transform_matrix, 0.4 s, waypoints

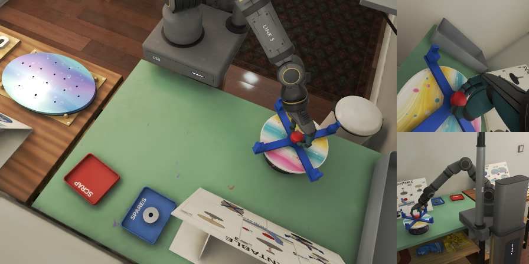R 277 476 112, 0 -1 -100, 53 85 -1, 28, tips 14 20 104, 19 60 105, 4 59 105. Base. Camera 759 361 851, -44 -18 -88, -42 91 3
matrix: -0.851 0.525 0.000 0.277 0.525 0.851 -0.015 0.476 -0.008 -0.013 -1.000 0.112; gripper: 0.028; thumb: 0.014 0.020 0.104; index: 0.019 0.060 0.105; middle: 0.004 0.059 0.105
base: 0.000 0.000 0.000

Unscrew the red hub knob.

matrix: -0.955 -0.297 0.001 0.279 -0.297 0.955 -0.007 0.476 0.001 -0.007 -1.000 0.114; gripper: 0.013; thumb: 0.015 0.042 0.097; index: 0.017 0.043 0.100; middle: 0.004 0.050 0.102
base: 0.000 -0.001 0.000
